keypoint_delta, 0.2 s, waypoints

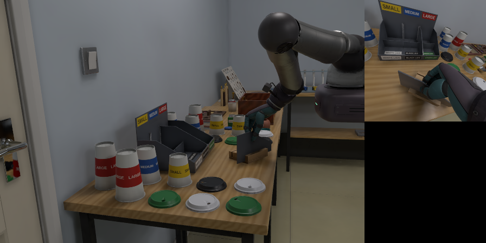R 236 341 1160, -24 93 -26, -66 4 75, 0, tips 15 39 125, 21 52 124, 3 52 124, -12 66 122, -28 68 109. Base. Camera 427, -1 22 97, 100 5 0

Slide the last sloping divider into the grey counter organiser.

R500495500503501496497501503t501514495i500494497m501493496l500499500 B500500500
